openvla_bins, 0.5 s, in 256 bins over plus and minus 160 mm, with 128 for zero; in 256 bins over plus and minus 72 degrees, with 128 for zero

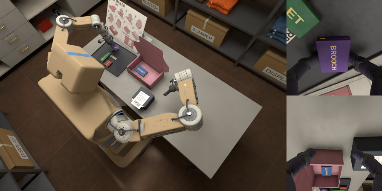R 171 -40 1073, -17 17 97, -68 69 -24, 64, tips 0 -41 146, 0 40 147. L -242 -408 1416, 29 34 90, -26 -87 41, 47, tips 0 31 146, 0 -32 146. Base. Camera 1125, -9 -40 -91

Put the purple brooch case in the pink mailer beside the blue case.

128 128 128 128 128 128 129 128 128 128 128 128 128 128 120 97 128 130 132 62 128 124 127 128 132 127 128 128 128
